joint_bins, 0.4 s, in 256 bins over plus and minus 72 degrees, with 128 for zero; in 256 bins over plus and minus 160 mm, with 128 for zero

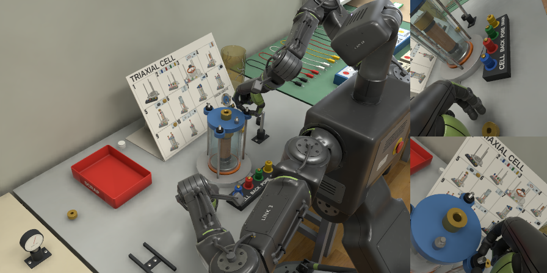R joints 116 15 -95 128 77 -90 113, 349 13 199, -1 0 -100, 100 0 -1, 9, tips 17 30 107, 18 62 107, 6 45 63, -10 43 56, -22 42 51. L joints 96 106 -116 139 95 -47 -35, 254 286 44, -1 0 -100, -50 87 0, 38, tips 15 -20 124, 24 -73 125, 6 -73 125, -10 -40 66, -21 -39 60. Torso joints 364. Base. Camera -288 909 965, 53 -59 -62, -74 -67 1

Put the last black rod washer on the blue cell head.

128 128 128 128 128 128 128 0 128 128 128 128 128 128 128 128 128 128 128 128 128 128 128 124 125 122 125 123 137 126 101 128 128 128 128 128 128 128 128 128 128 128 128 128 128 128 128 128 128 128
